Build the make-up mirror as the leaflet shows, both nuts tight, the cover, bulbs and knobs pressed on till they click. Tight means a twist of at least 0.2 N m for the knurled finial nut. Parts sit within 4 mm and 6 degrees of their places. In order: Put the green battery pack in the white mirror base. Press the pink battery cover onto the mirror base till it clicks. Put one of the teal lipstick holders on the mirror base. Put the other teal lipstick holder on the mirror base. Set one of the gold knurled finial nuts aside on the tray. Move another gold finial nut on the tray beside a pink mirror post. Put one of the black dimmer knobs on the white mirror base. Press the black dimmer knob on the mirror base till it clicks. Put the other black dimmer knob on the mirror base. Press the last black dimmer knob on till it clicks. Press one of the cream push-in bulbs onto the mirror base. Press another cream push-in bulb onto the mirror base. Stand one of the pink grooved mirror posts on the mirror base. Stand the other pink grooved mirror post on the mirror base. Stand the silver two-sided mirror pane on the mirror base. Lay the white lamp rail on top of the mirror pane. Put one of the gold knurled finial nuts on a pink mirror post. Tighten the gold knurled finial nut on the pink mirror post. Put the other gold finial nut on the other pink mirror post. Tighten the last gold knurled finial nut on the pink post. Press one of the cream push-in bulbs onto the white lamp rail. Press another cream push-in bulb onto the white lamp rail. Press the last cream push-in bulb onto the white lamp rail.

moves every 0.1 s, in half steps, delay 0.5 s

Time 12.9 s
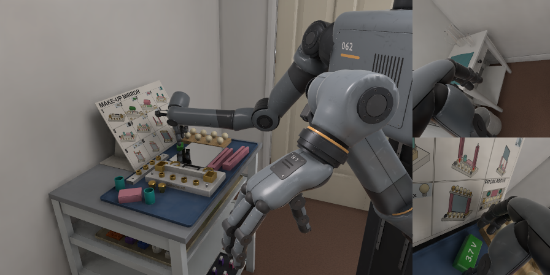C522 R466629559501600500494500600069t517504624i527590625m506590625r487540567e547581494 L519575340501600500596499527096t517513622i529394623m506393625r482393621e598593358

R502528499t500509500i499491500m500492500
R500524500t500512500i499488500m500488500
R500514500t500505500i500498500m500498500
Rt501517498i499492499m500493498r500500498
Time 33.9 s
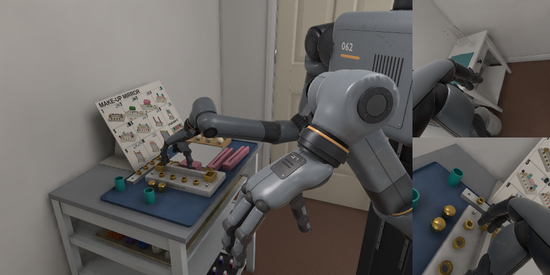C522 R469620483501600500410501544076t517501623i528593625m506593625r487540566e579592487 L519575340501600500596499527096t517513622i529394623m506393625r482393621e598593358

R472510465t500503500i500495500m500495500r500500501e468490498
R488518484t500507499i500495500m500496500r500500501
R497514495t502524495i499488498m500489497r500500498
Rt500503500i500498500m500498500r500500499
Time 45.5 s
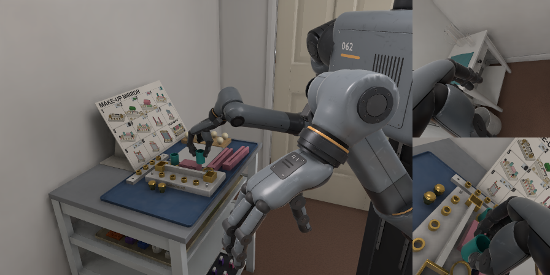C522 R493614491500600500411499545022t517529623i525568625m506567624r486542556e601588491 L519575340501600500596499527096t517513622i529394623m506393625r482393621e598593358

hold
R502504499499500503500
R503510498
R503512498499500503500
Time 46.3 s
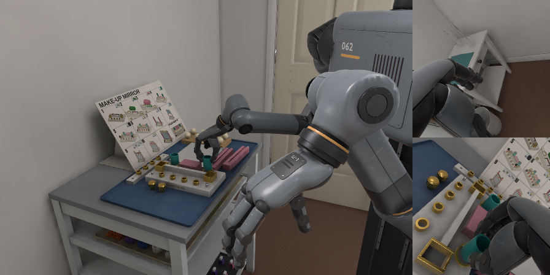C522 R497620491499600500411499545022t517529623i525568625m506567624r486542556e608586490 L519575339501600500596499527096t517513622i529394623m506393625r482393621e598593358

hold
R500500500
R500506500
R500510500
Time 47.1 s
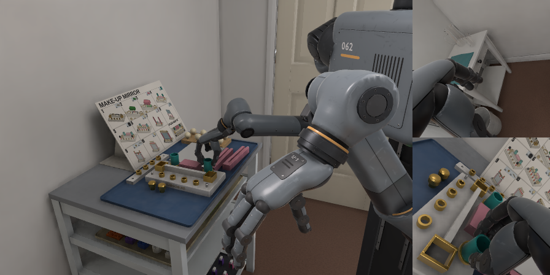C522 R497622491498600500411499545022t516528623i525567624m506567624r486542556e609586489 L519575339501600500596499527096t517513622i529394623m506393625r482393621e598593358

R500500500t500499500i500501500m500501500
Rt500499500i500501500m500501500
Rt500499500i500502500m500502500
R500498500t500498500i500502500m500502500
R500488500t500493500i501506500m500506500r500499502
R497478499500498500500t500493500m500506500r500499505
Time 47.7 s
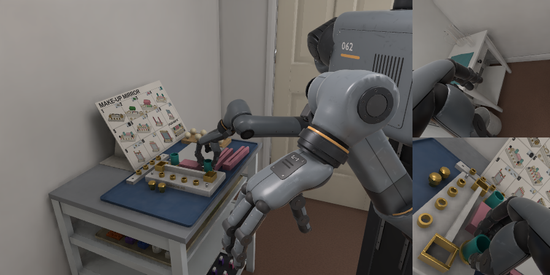C522 R497623491498600500411498545023t516528623i525568624m506568624r486542556e609586489 L519575339501600500596499527096t517513622i529394623m506393625r482393621e598593358

R484468496500492500500i500503500m500503500r500499505
R464464491500486500500t501498500r500499506
R440480482502478499500r500499505
R419498476502468499500t501501500i500498500m500498500r500499505e419506536
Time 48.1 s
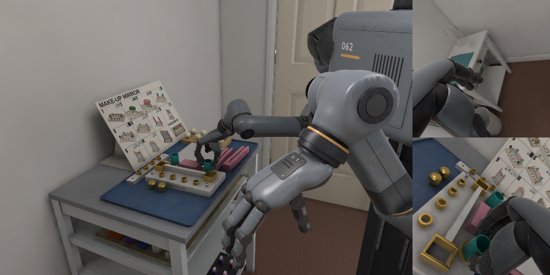C522 R497623491498600500411499545029t516525623i526571625m506571624r486542556e609586489 L519575339501600500596499527096t517513622i529394623m506393625r482393621e598593358

R409504472499464498500t500505500r500500502
R407504472499464498500t500501500r500500501
R407504472500462500500t500506499i500497499m500497499
R407504472501462502500t500499500i500500501m500500501
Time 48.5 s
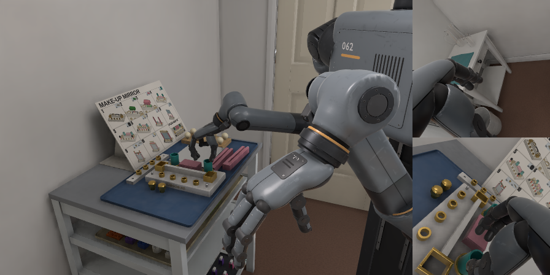C522 R492616489498600500407498537039t517519623i526575625m506575624r487541563e604587492 L519575339501600500596499527096t517513622i529394623m506393625r482393621e598593358

R409506472500464500500i500501500
R415510474500466500500t500497501m500501500
R434522479500474500500
R459534485499484503500
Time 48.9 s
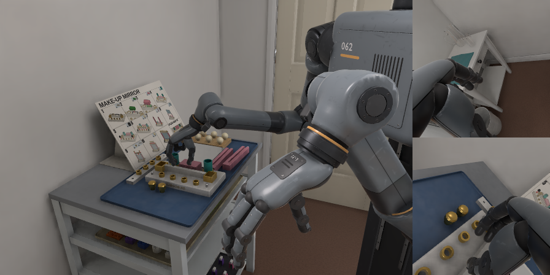C522 R472618483500600500401500511035t517522623i526573625m506573624r487540566e584588499 L519575340501600500596499527096t517513622i529394623m506393625r482393621e598593358

R482534492499492503500
R495526499
R499516498500498500500
hold
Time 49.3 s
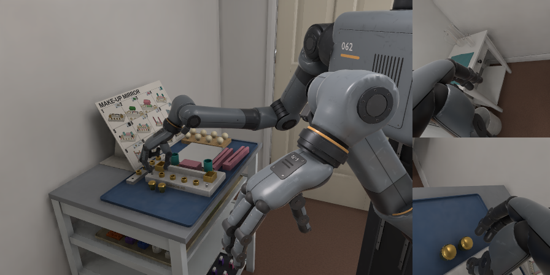C522 R453620478501600501401501484035t517521623i526573624m506573625r487540566e564584501 L519575340501600500596499527096t517513622i529394623m506393625r482393621e598593358

hold
hold
R503508501
R501516502
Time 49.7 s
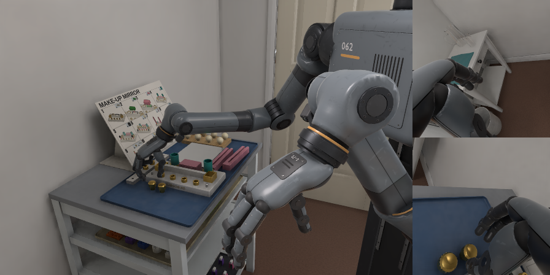C522 R449626476501600501402501479036t517521624i526573624m506573624r487540566e559583500 L519575339501600500596499527096t517513622i529394623m506393625r482393621e598593358

R500526500
R499530498t500503500i500498500m500498500
R500526500t500509500i499492500m500493500
R500516500t500511500i499489500m500489500
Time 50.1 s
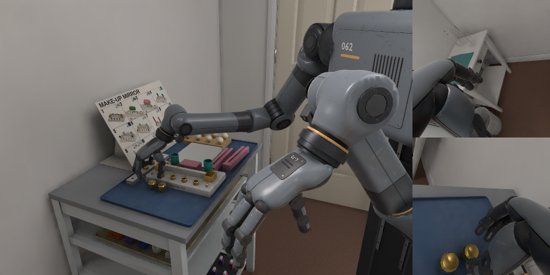C522 R449627476501600501402501478036t517521624i526573624m506573624r487540566e559583500 L519575339501600500596499527096t517513622i529394623m506393625r482393621e598593358

R501508502t500504499i500499500m500499500
Rt501515495i500495498m500495498r500500498
R500502500t503529488i499488495m500489494r500500497
Rt505536483i499482494m500482492
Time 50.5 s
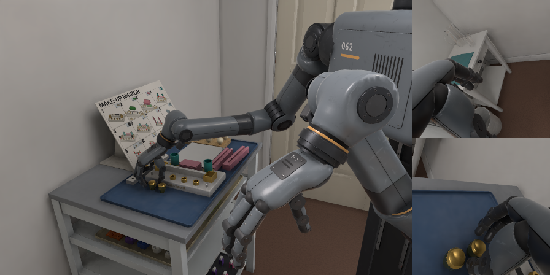C522 R449633476501600501402501478033t517522624i526572624m506572624r487540566e559584499 L519575340501600500596499527096t517513622i529394623m506393625r482393621e598593358

Rt505533484r500500497
Rt505533484i498481494m500481492r500500497
R500498500
R500486500t505533484r500500497
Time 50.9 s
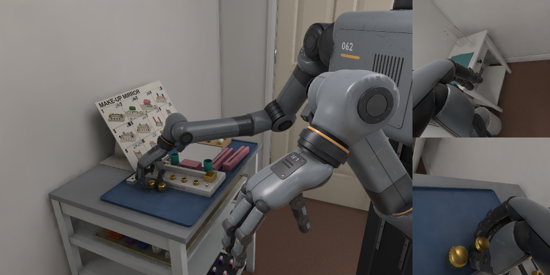C522 R449634476501600501402501478018t517532622i525566624m506566624r487540565e559584498 L519575339501600500596499527096t517513622i529394623m506393625r482393621e598593358

R502472499
R509454492
R522444482498502501500t505534483r500501498
R545456462500504500500
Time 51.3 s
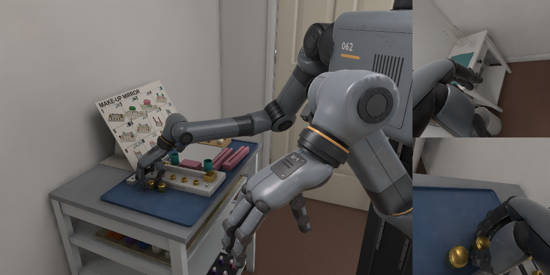C522 R449634476501600501402501478015t517533622i525565624m506566624r487540561e559584498 L519575339501600500596499527096t517513622i529394623m506393625r482393621e598593358

R568478441500504500500
R580492432500504500500r500501499
R583500428500504500500
R580504427499504498500
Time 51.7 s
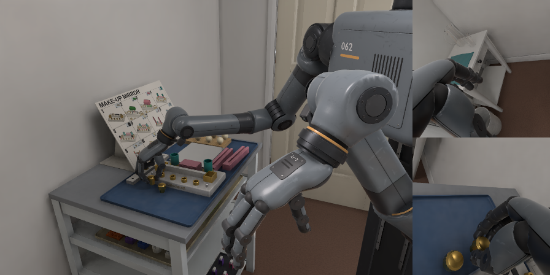C522 R451625474500600500402500479015t517533622i525564624m506565624r487541559e561584500 L519575340501600500596499527096t517513622i529394623m506393625r482393621e598593358

R578506428499504498500t506533484i499483493r500501499
R575514435502504499500
R565524445
R537538469499502498500
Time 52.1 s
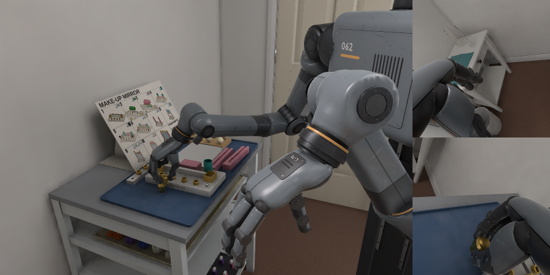C522 R465622462500600500402500482015t516533622i525564624m506566624r487542557e570587498 L519575339501600500596499527096t517513622i529394623m506393625r482393621e598593358

R512546488
R501542497
R500530500
R500514500
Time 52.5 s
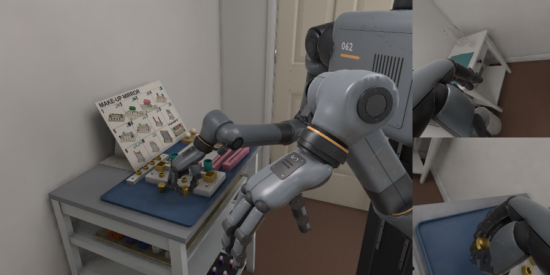C522 R482624447500600501401500485015t517533622i525564624m506565624r486543556e583591492 L519575339501600500596499527096t517513622i529394623m506393625r482393621e598593358

hold
hold
hold
Rt504527489i499487496m500486494
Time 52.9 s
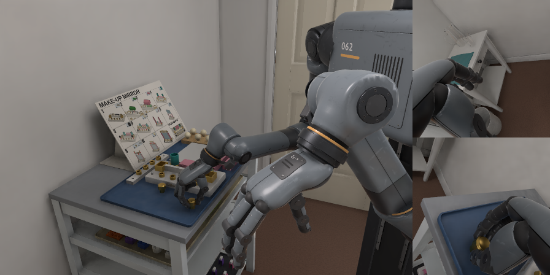C522 R485633445501600500401501486015t517533622i525564624m506565624r486543556e588591489 L519575340501600500596499527096t517513622i529394623m506393625r482393621e598593358

Rt501509497i500495499m500495498
R500500500t500499500i500501500m500501500
Rt500499500i500501500m500501500
Rt500499500i500502500m500502500
R500498500t500499500i500502500m500502500
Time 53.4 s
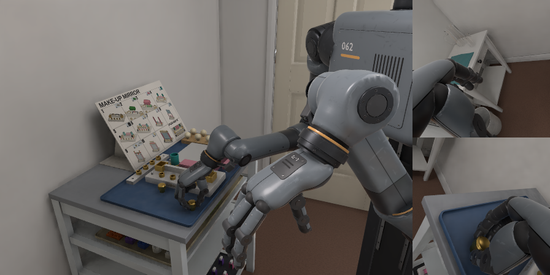C522 R485634445500600500401500486015t517533622i525564624m506565624r486543556e588591489 L519575339501600500596499527096t517513622i529394623m506393625r482393621e598593358

R498488501t500494500i501506500m500505500r500499502
R494476506500502500500t500493500i500504500m500504500r500499504
R478476522500508500500t500491500i501506500m500506500r500498506
R461478540500514500500t500494501m500503501r500498506
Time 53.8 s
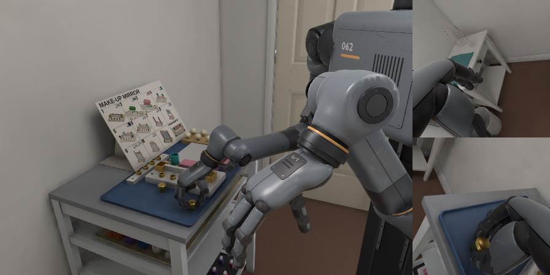C522 R485634445500600500401500486020t517530623i525566624m506567624r486543556e588591489 L519575339501600500596499527096t517513622i529394623m506393625r482393621e598593358

R442480555500520500500i500502501r500499505
R432482566500524500500r500500504e451500503
R430482569500526500500r500500503e446498504
R431482568500526500500
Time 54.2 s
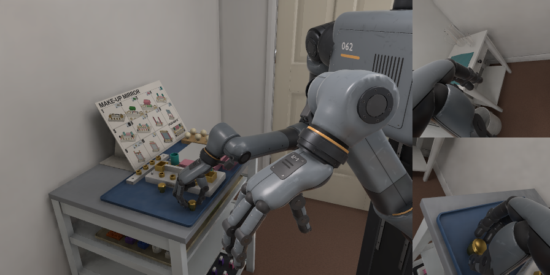C522 R484631446500600500401500487030t517524623i526571624m506572624r487542559e587591489 L519575339501600500596499527096t517513622i529394623m506393625r482393621e598593358

R441486558501522502500
R453492546503518501500
R472502531501512502500
R486512515501506502500
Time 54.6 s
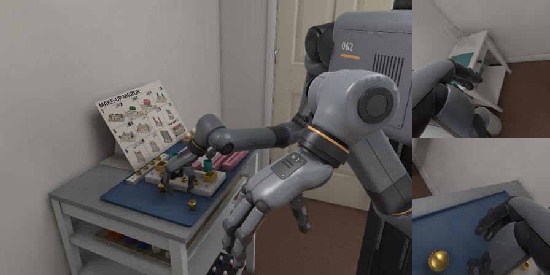C522 R471627458501600500400501503038t516519624i526574625m506574625r487540565e576591489 L519575339501600500596499527096t517513622i529394623m506393625r482393621e598593358

R496512505
hold
hold
R500508500
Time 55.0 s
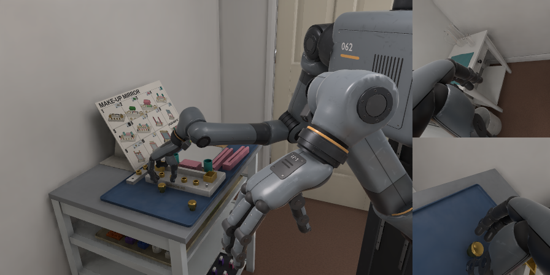C522 R458624470501600500402501519038t517519624i526574625m506574625r487540566e568590488 L519575339501600500596499527096t517513622i529394623m506393625r482393621e598593358

R500518500
R501526502
R501530502t500503500i500496500m500497500
R500526500t500509500i499490500m500491500
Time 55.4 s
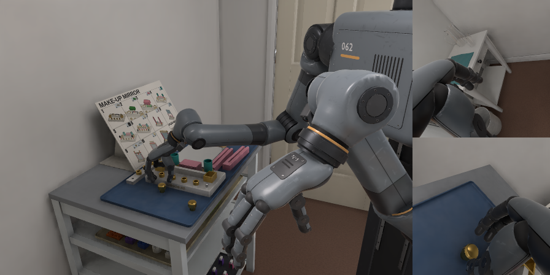C522 R457626472500600500402500520038t517519624i526574625m506574625r487540566e568591488 L519575340501600500596499527096t517513622i529394623m506393625r482393621e598593358

R502520499t500512500i499488500m500488500
Rt500510500i499493500m500494500
Rt500504500m500495500
Rt502512496i499490497m500494497r500500499
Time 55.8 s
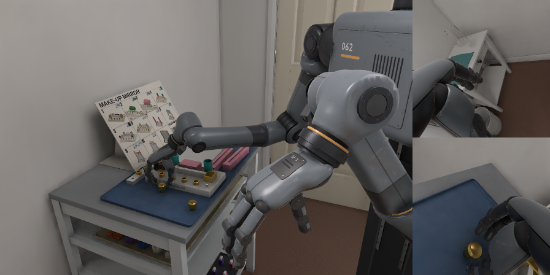C522 R457630472500600501402500520038t517519624i526574625m506574625r487540566e568591488 L519575339501600500596499527096t517513622i529394623m506393625r482393621e598593358

R500502500t503523491i499484494m500488494r500500497
Rt503519493i499486495m500491495
R500500500t502519494i499486496m500491497r500500497
R500498500t503522493i499485496m500491497r500500497
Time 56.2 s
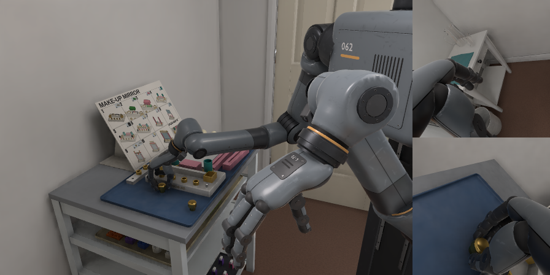C522 R457634472500600501402500520019t516528624i525565626m506564625r487540566e569591487 L519575339501600500596499527096t517513622i529394623m506393625r482393621e598593358

R500486500t503523492i499485495r500500497
R501472502t503522493r500500497
R502450503t503519494i499487496m500492497r500500497
R507434508t503518495i499488496m500493497
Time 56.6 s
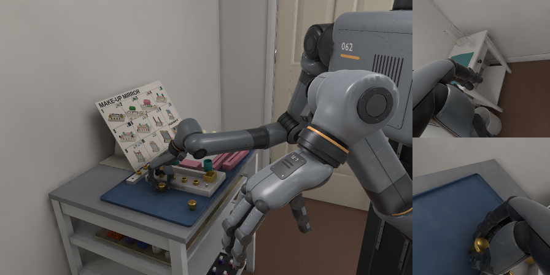C522 R458634472500600501402500520016t516530623i525563625m506562624r487540564e569591487 L519575340501600500596499527096t517513622i529394623m506393625r482393621e598593358

R523428528499502498500t503519494r500501498
R543438553499504498500t503520494i499487496
R560464569500506500500m500492497r500501499
R567490579500508500500e570492535
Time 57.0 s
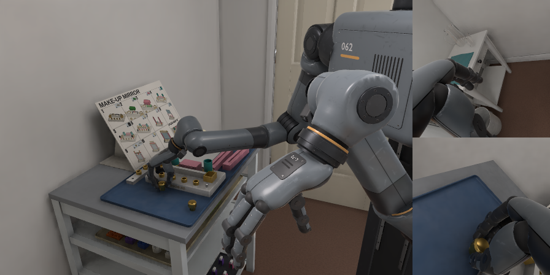C522 R458630472500600501402500520016t516529623i525563625m506561624r487540560e568591488 L519575340501600500596499527096t517513622i529394623m506393625r482393621e598593358

R569504582500508500500t503519494m500493497r500501499
R569508582500506500500t503518495i499488496
R569508582500506500500
R568508583501508497500t503516495m500494498r500501499
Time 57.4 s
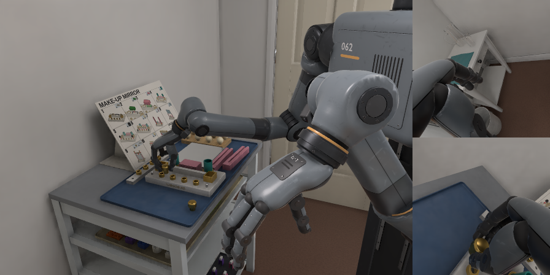C522 R463617478500600500402500522016t516529623i525563625m506561624r487541558e572590492 L519575339501600500596499527096t517513622i529394623m506393625r482393621e598593358

R569508582501508497500m500495498
R569508582500508500500i499489496
R570510584500506500500t502517495
R569508582502506499500t502519494i499488496m500494497
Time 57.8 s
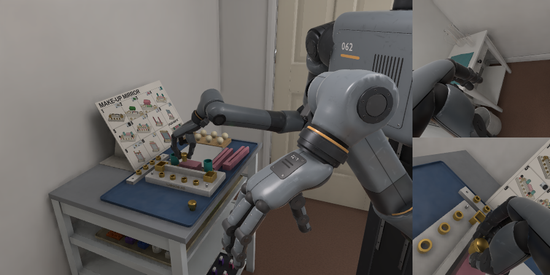C522 R480617498500600500404500528016t516529623i525563625m506561624r487542557e593587499 L519575340501600500596499527096t517513622i529394623m506393625r482393621e598593358

R569508582502508499500t503521494i499487496m500493497
R569510582500508500500t503521493i499486496m500492497
R569510582500508500500t503522493i499486495
R569508585500508500500t503521493
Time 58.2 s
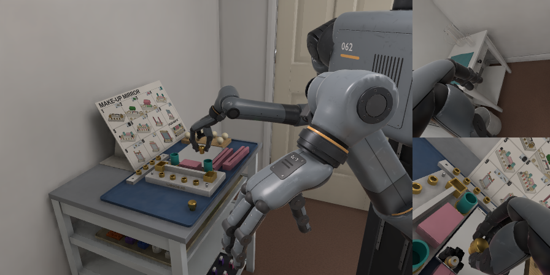C522 R493619514501600500406501533017t517529623i525563625m506561624r486543556e605583501 L519575340501600500596499527096t517513622i529394623m506393625r482393621e598593358

R568506583500508500500t503519494i499486495m500493497
R568508580502506499500i499487496
R563516575502506499500t503518494
R555526565500506500500t503518495m500494497
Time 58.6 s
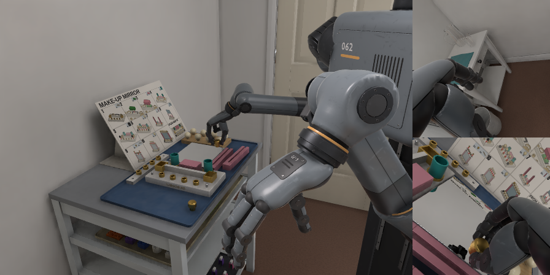C522 R509621533501600500407501538016t516529623i525563625m506561624r486543556e618577502 L519575340501600500596499527096t517513622i529394623m506393625r482393621e598593358

R532540539
R512548512
R501542497
R499526498
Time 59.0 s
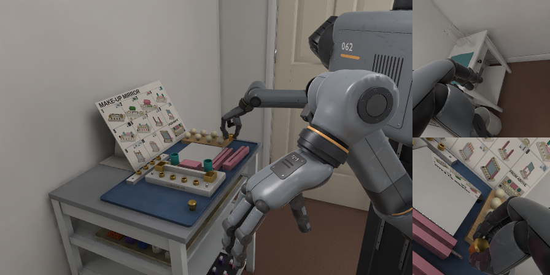C522 R524623551501600500409501542016t516529623i525563625m506561625r486543556e626569503 L519575340501600500596499527096t517513622i529394623m506393625r482393621e598593358

R499514498t503517495i499488496m500495498
hold
hold
hold
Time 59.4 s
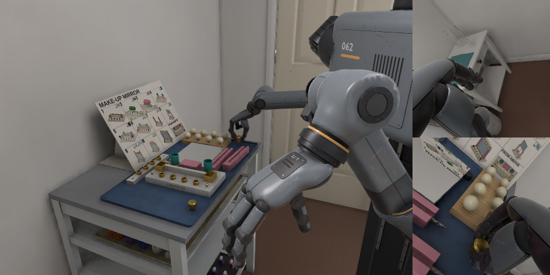C522 R532631560501600499411501545016t516529623i525563625m506561624r486543556e628568504 L519575340501600500596499527096t517513622i529394623m506393625r482393621e598593358

R500504500t502513496i499491497m500496498
Rt501505499i500497499m500499499
R500502500t500499500i500501500m500501500
Rt500499500i500501500m500501500
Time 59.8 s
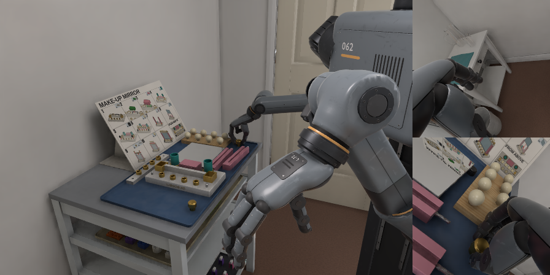C522 R532634560501600500411500545017t516529623i525563625m506561624r486543556e627569503 L519575339501600500596499527096t517513622i529394623m506393625r482393621e598593358

Rt500498500i500502500m500502500
R500500500t500498500i500502500m500503500
R502488499t500495500i501507500m500506500r500499502
R500472500t501494500i501507500m500507501r500499505
R500458500t501497500m500506500r500499506
